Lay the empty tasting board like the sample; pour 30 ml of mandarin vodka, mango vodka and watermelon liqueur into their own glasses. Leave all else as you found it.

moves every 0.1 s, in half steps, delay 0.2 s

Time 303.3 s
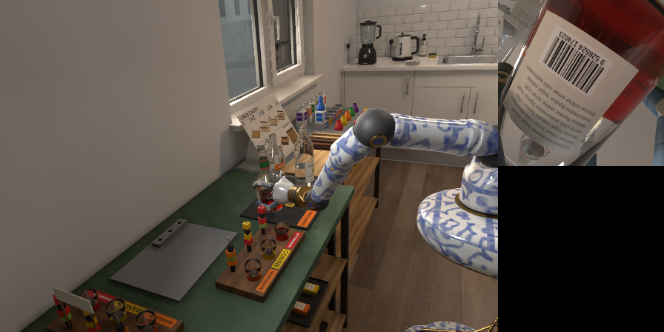C523 R496651547432514572430515430099t500414644i546532647m481524647e570574466

R463508521
R481516511
R494520502
R499512498
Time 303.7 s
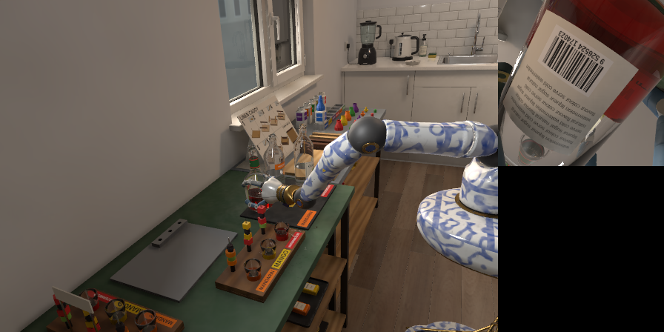C523 R487653554429513569431510428099t500414644i546532647m481524647e568581473

hold
R499506498
hold
Rt500508504i503493499m490506500
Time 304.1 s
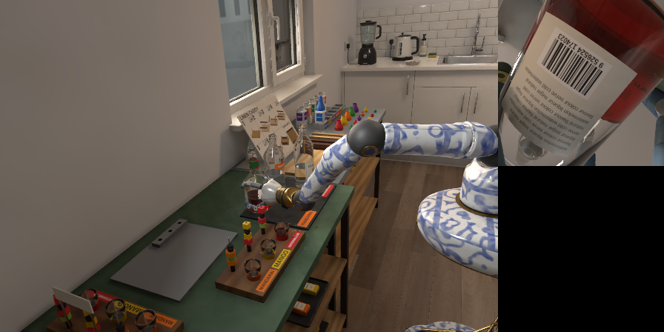C523 R486654554429513569432510428099t500413643i545532647m480523647e568584474

Rt500484492i505488499m486508500
Rt500477485i506484498m485508500
Rt500478484i504483498m484506499
Rt500485487i506484498m493501500
